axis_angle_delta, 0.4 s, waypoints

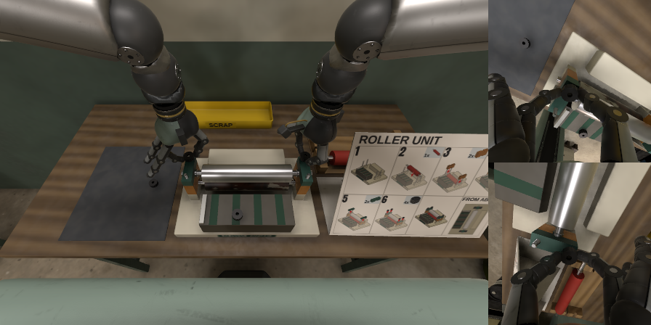R 446 -163 136, -1 0 -100, 91 40 -1, 20, tips 0 -21 144, 23 97 133, 0 17 145, -23 93 137. L 445 147 136, 0 1 -100, 44 -90 0, 22, tips 0 21 144, 23 -99 133, 0 -19 146, -23 -100 132. Base. Head 0 55. Camera 127 -1 558, 57 0 -82, 0 -100 0

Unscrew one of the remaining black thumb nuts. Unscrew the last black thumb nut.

right position: 0.0 0.0 0.0; rotation: 0.01 0.00 1.00 48.2; gripper: 0.5; thumb: 0.0 1.1 -0.4; index: 0.0 -1.0 0.7; middle: 0.0 -1.6 -0.6; ring: 0.0 -0.8 0.5
left position: 0.0 -0.1 0.0; rotation: 0.00 -0.01 1.00 48.1; gripper: 0.6; thumb: 0.0 -1.6 -0.6; index: 0.0 0.8 0.7; middle: 0.0 2.1 -0.8; ring: 0.0 0.9 0.7
base: 0.0 0.1 0.0
head: 0.3 0.0
